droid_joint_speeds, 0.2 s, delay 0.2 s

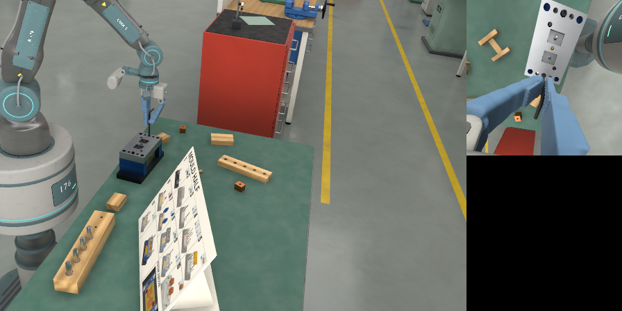R joints -33 13 126 -2 41 -53, 371 219 152, 1 -2 -100, -100 3 -1, 4. Torso joints 195. Base. Camera 906 -1093 924, -14 83 -53, 97 23 11

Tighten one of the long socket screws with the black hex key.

[-0.02, 0.02, -0.02, -0.01, 0.01, 1.74, 1.00, 0.000, 0.000, 0.000, 0.00]
